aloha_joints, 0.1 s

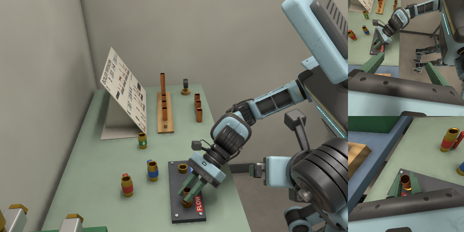R joints 93 8 -66 95 -154 68 42, 608 105 60, 65 46 -60, 57 -82 -1, 21. L joints 105 64 -28 104 133 -102 141, 417 288 309, -8 -74 -66, -99 10 0, 110. Torso joints 303. Base. Camera 620 707 698, 2 -86 -52, -100 0 -3
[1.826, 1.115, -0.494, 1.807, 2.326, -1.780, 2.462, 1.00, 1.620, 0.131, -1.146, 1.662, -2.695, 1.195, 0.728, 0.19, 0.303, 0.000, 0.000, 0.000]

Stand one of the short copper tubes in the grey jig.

[1.826, 1.115, -0.494, 1.807, 2.326, -1.780, 2.462, 1.00, 1.620, 0.131, -1.146, 1.662, -2.695, 1.195, 0.728, 0.40, 0.303, 0.000, 0.000, 0.000]
